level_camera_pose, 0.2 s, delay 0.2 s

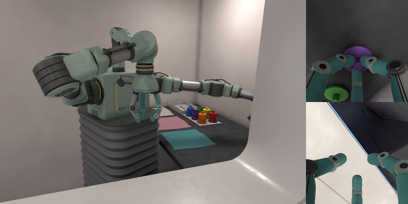R -27 227 701, 0 100 0, 74 0 67, 39, tips 0 -28 146, 24 14 146, -24 14 146. L 630 491 1101, 6 100 -1, 21 0 98, 10, tips 0 14 146, 11 -6 146, -11 -6 147. Base. Camera 1396, 0 24 97, 100 -1 0
R493557425500600500574500567039t500500500i500500500m500500500 L658623525506600499521500598010t500500500i500500500m500500500 B500500500

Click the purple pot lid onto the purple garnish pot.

L658619525506600499521500598000t500488494i484509490m517509489
